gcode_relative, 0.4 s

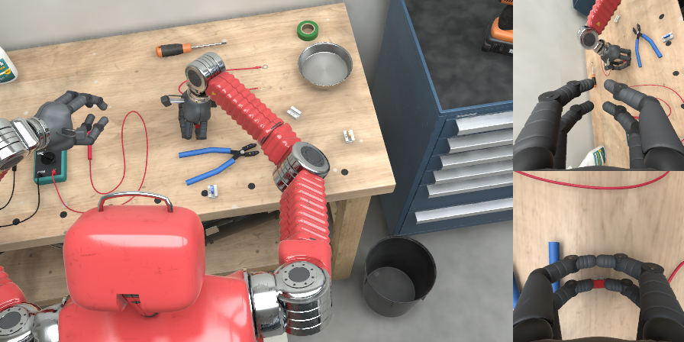R 619 -50 900, -2 31 -95, 100 7 0, 0, tips 18 -9 130, 18 4 130, -18 15 131, -18 -15 130. L 476 107 1232, 60 -53 -60, -63 14 -76, 12, tips 18 14 146, 18 -14 146, -18 -14 147, -18 14 147. Camera -255 -177 2243, 47 -2 -88, -14 -99 -5

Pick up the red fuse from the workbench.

T1 G91 G1 X-0.4 Y-0.5 Z5.9
T2 G91 G1 X0.0 Y0.0 Z0.0 A0.0 B0.0 C0.0 S12.6
